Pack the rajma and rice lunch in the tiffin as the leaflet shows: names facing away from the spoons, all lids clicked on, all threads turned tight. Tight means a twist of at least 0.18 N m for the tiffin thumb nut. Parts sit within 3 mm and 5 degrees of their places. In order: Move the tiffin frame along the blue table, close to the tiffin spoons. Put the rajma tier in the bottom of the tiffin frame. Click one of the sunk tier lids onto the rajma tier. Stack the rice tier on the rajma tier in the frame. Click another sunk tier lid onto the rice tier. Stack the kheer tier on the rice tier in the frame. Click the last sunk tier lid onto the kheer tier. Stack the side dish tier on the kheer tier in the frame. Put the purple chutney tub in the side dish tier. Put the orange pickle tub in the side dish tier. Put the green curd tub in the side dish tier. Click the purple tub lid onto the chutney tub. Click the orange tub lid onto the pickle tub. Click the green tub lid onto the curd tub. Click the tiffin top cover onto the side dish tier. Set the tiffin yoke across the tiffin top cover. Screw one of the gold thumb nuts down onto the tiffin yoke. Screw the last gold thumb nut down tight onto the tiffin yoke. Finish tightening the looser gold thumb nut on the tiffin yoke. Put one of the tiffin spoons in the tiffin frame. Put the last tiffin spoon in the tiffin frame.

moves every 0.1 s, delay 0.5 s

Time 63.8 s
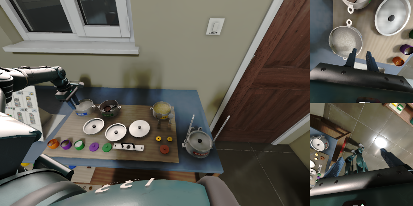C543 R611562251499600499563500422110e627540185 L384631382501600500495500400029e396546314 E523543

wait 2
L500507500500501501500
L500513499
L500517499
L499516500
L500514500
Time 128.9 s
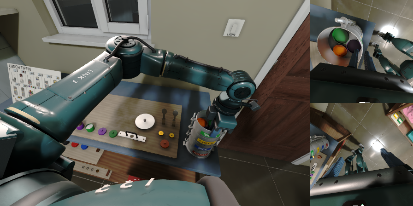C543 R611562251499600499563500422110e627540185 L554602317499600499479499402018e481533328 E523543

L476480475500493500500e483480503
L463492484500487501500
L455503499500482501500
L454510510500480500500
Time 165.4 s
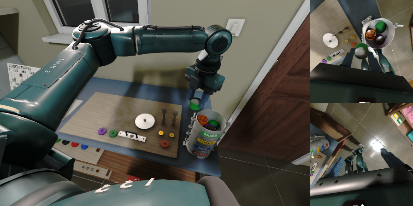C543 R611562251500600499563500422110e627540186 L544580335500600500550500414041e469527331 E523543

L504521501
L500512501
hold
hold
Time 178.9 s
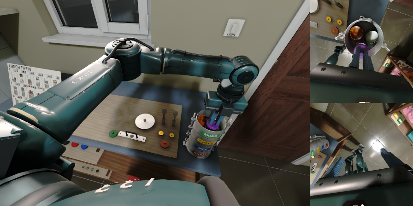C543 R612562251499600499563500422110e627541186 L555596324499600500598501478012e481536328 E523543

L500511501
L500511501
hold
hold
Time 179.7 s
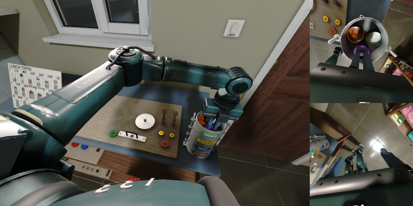C543 R612562251500600499563500422110e628541186 L556602324500600501598500478012e481539328 E523543

hold
hold
hold
hold
hold
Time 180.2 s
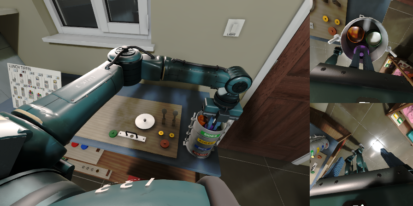C543 R612562251499600499563500422110e627541186 L555602324500600500598500478012e480539328 E523543

L499500500
L499492500
L499481501500500500507
L496469502e496480501
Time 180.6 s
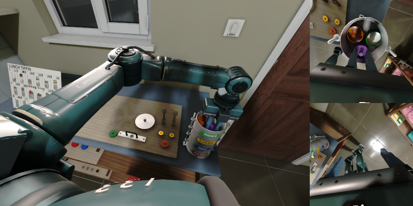C543 R612562251500600499563500422110e627541186 L556602324500600500598500478023e480539328 E523543

L488464502500499500500
L473473506500498501500
L459488509500498500500
L451497511500497500500
L449500511
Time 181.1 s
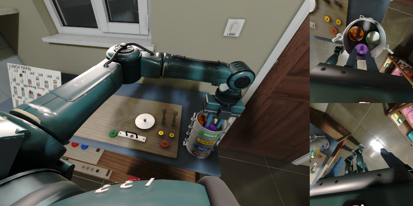C543 R611562251499600499563500422110e627541186 L555595324500600500598500478030e479535329 E523543

L450503511500497501500e450500506
L451507511499497501500e451502503
L456517510e457506500
L463529508500498500500
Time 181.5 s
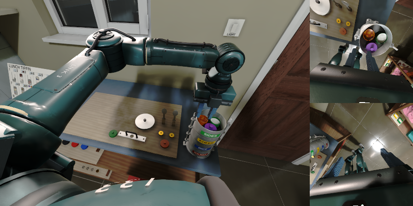C543 R612562251499600499563500422110e627541186 L539587327500600500598500481030e464531333 E523543

L476540505
L488546503
L496551501
L499552501500500501500
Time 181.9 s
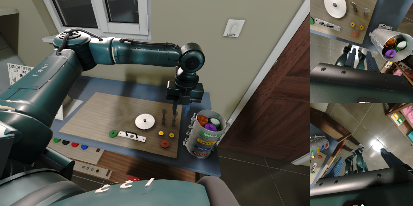C543 R612562251499600499563500422110e627541186 L519591332500600500599500485030e444532334 E523543

L500552500e508522500
L500550500
L499546500
L499541500
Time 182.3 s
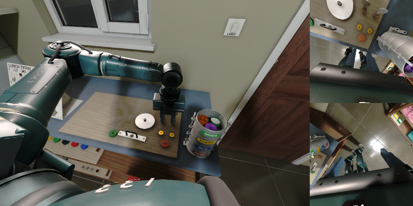C543 R612561251499600499563500422110e627540186 L512609333500600500599500486030e438541334 E523543

L500531500
L500521500
L500510500
L500503500
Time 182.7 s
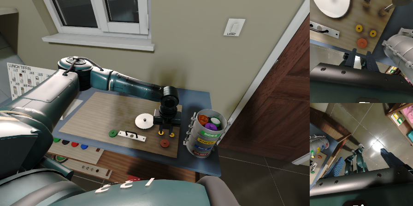C543 R611562251499600499563500422110e627540186 L512630333499600500599501486030e441551334 E523543

hold
hold
hold
hold
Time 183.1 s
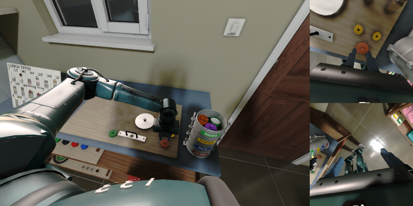C543 R611562251499600499563500422110e627540186 L512640333500600500599500486030e442556333 E523543

hold
L501506499
L502511498
L502514498
L501513500500499499500
L500513500e504503499
L500510500e504502499
L500505500
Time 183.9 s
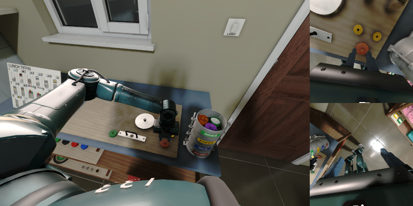C543 R612562251499600499563500422110e627540186 L513642333500600500599500486030e443558333 E523543

L500502500
hold
L500500500500500500470
hold
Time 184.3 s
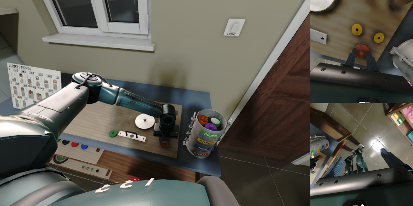C543 R612562251500600499563500422110e627541186 L513648333500600500599500487030e445560332 E523543

hold
hold
hold
hold
hold
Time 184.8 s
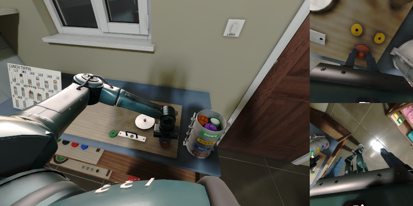C543 R611562251499600499563500422110e627541186 L513649333501600500599499487022e445561332 E523543

hold
L500490500
L500478500
L501464500
L500456499
L500449500e492473504
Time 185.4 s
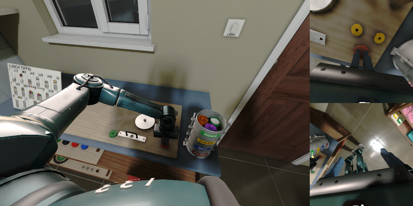C543 R612562251499600499563500422110e627541186 L513649333501600500599499487012e445561332 E523543

L500447500e492472503
L500446500e493473502
L500446500e494474501
Re501499500 L500446500e496473500
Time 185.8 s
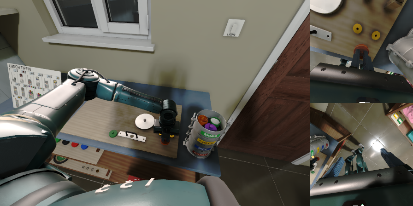C543 R612562251499600499563500422110e627541186 L513635333501600500599499487012e441554333 E523543

L501446500e498472499
L503447500e501475499
L508449500e506476499
L523460502500502500500
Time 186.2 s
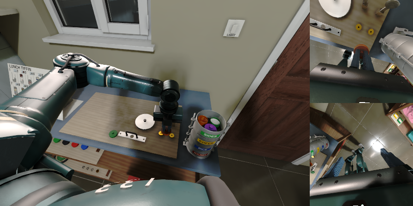C543 R611563251499600499563500422110e627541186 L513613333501600500599499487012e438543334 E523543

L539475503500503500500
L550487505500503500500
L553496506500503500500
L554500505500503500500
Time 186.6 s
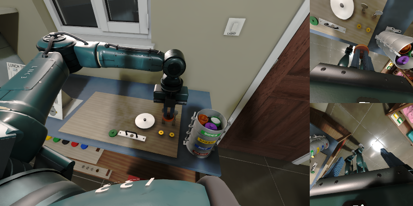C543 R612562251500600499563500422110e627541186 L514589333501600500599499487012e438531334 E523543

L552504505501503499500
L540516504501503499500
L526527503e525511493
L512529502
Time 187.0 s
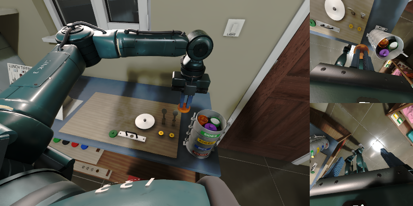C543 R611562251500600499563500422110e627541186 L533582334500600499598500483012e458529334 E523543

L504523502
L500513501
hold
hold
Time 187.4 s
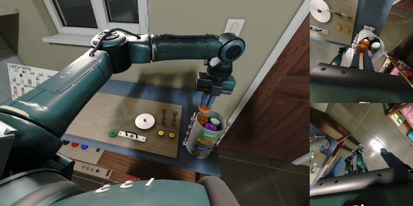C543 R611562251499600499563500422110e627541186 L550587336500600500598500479012e475532330 E523543

hold
hold
hold
hold
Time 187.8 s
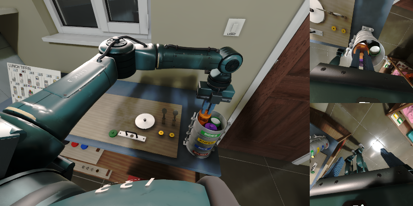C543 R612562251499600499563500422110e627540186 L551593336500600500598500479012e476534330 E523543

L500508499
L501515499
L500516499
L500512500
L500510500
L500511500
L500511500
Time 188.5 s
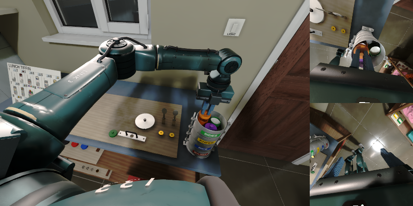C543 R612562251499600499563500422110e627540186 L551596336500600500598500479012e476536330 E523543

L500510500
L500510500
hold
hold
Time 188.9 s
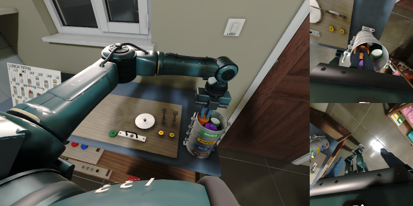C543 R612562251499600499563500422110e627540186 L551601336501600500598499479012e476539330 E523543

L500506500
L500502500500501501512
L500501500
hold
hold
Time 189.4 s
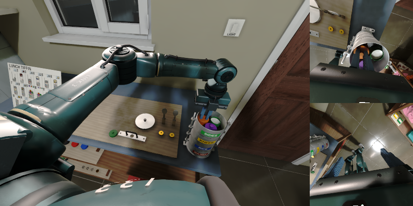C543 R612562251500600499563500422110e628540186 L552601336501600500598499479012e477539330 E523543

L499499500
L500490500
L499478500500499500507
L493467501e491479502
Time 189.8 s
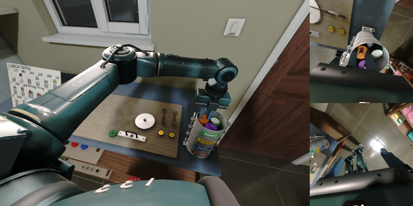C543 R611562251499600499563500422110e627540186 L552601336500600500598500478023e477539330 E523543

L483464502500497500500
L467474504500494500500
L453490505499492500500
L446498507499491500500
L445500507500491500500
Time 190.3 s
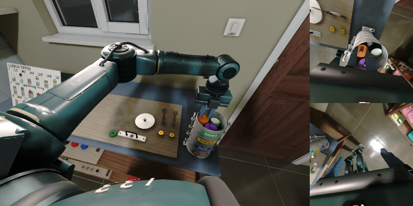C543 R611562251499600499563500422110e627540186 L551595336500600500598500479029e475534330 E523543

L445500506500491500500e446498501
L445501506500490500500e448498497
L446504506499490501500e447499493
L445508506499490501500
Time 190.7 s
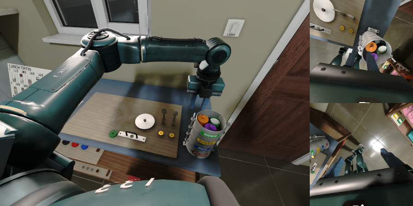C543 R612562251499600499563500422110e627541186 L536587338500600500599500488031e457531334 E523543

L447512506500490501500
L448517506500490500500
L450522506500491500500
L452526506500491501500
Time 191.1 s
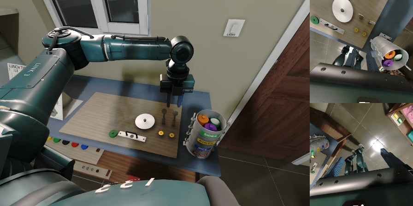C543 R612562251499600499563500422110e627541186 L512587340501600501600499502031e434531333 E523543

L453529505500491501500
L454531505499491500500
L454532505500490500500e469508477
L455531505500490500500
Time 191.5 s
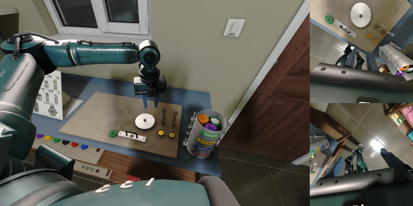C543 R612562251499600499563500422110e627541186 L490593343501600500599499516031e414535326 E523543

L456531505500491500500
L456533505500491501500
L459536505500491501500
L464539504500493500500
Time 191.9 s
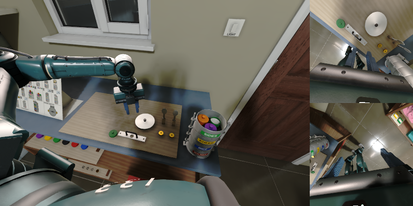C543 R612562251499600499563500422110e627541186 L470605345501600500596499529031e399540317 E523543

L473541503500495500500
L483540502501496500500
L492533502
L497523501
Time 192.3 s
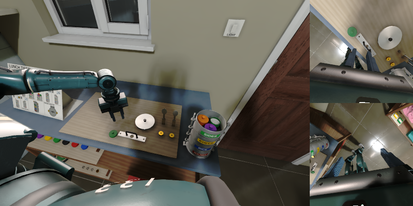C543 R612562251499600499563500422110e627541186 L452620347500600500591500542031e390543308 E523543

L499512500
hold
hold
hold
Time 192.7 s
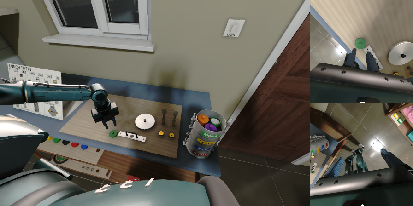C543 R612562251499600499563500422110e627541186 L442637348501600500587500549031e390547307 E523543

hold
hold
hold
L501505500
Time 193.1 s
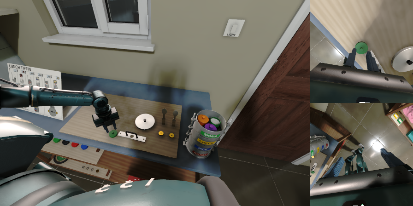C543 R611562251499600499563500422110e627541186 L441641349501600500587499549031e390548308 E523543

L501511500
L501515500e506501507
L500514500e507503507
L500511500e504502504
L500510499e504504503
L500506500
L500502500
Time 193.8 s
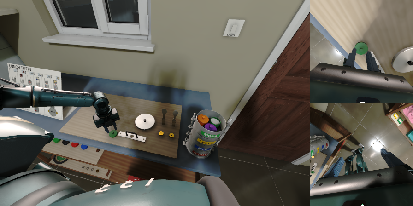C543 R611562251499600499563500422110e627541186 L442644349501600500587499549031e392548309 E523543

hold
L500500500500500500470
hold
hold
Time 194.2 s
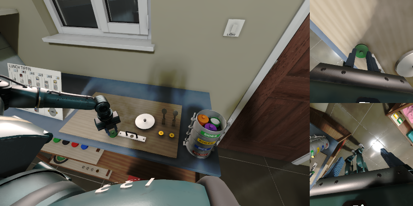C543 R612563251499600499563500422110e627541186 L442649349501600500587499549031e393550311 E523543

hold
hold
hold
hold
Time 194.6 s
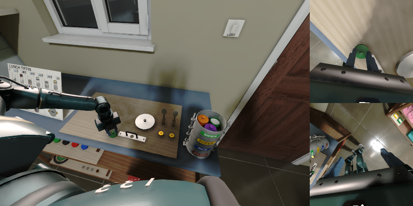C543 R611563251499600499563500422110e627541186 L442649349501600500587499549020e393550311 E523543

hold
L500489500
L500477500
L500464500
L500455500
L500448500499500500500
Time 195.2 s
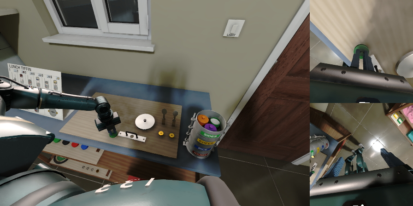C543 R611563251499600499563500422110e627541186 L442649349501600500587499549012e393550311 E523543

L500446500
L501445500
L501445500
L500445500
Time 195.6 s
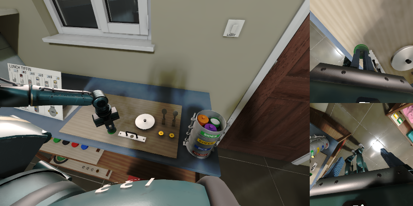C543 R612563251499600499563500422110e627541186 L442635349501600501587499549012e389546306 E523543

L501445500
L504445499
L511449498499502500500
Re501500500 L527462497499505500500e513489518
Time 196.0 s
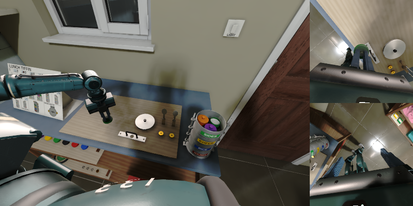C543 R611563251499600499563500422110e627541186 L442612349501600500587499549012e385542301 E523543

L543477496500507500500e523487528
L553490494500509501500
L555497493500509500500
L555500493500509499500
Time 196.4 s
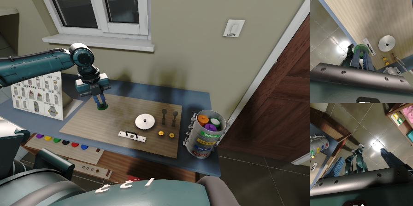C543 R612563251499600499563500422110e627541186 L444589348501600500588499548012e385539301 E523543

L555500493500509499500
L556500493500510500500
L556500493500510500500e545493526
L556500494500509499500e546492522
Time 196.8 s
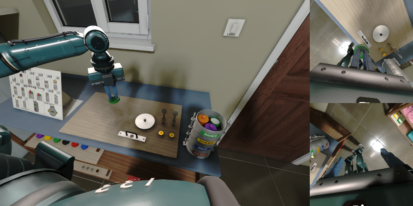C543 R611562251499600499563500422110e627541186 L464582346500600500593500537012e396534313 E523543

L555500494500509499500e549494519
L554500493500509499500e549495515
L555500493500509500500
L555500493500509500500
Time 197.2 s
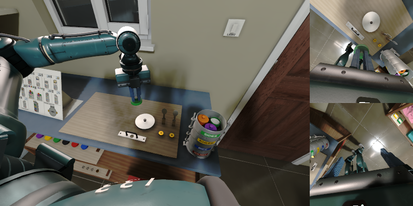C543 R611562251500600499563500422110e627541186 L487582343499600500597501524012e414531326 E523543

L555500493500510499500
L554500493501510499500
L555500493501510499500
L555500494500509499500e554497492
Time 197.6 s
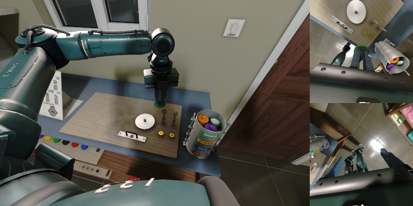C543 R611562251500600499563500422110e627541186 L510582340500600500599500511012e435529333 E523543

L554500494500509500500e554499488
L554500494501509500500e555500483
L553503493501509499500
L541514496501507499500
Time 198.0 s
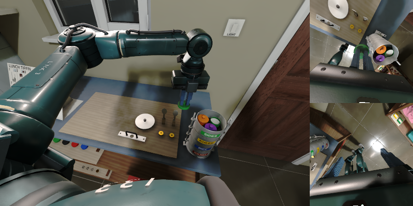C543 R612562251500600499563500422110e627541186 L534582337500600500600500496012e459529334 E523543

L527525498500505499500
L512528500
L504523501
L500513501
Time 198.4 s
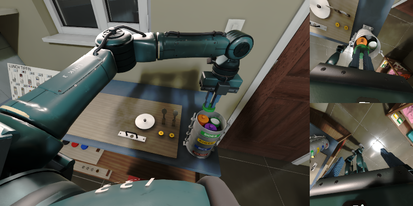C543 R611562251500600499563500422110e627541186 L557583334500600500599500483012e482529327 E523543

hold
hold
hold
hold
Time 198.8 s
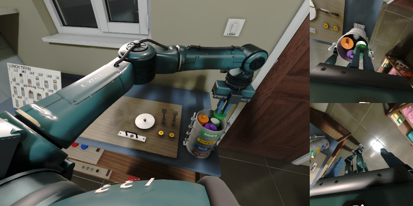C543 R612562251500600499563500422110e627541186 L564592333500600500598500479012e489536323 E523543

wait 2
L499507500501500500500
L499514500
L500516500
L500513501
L500510500
L500510500
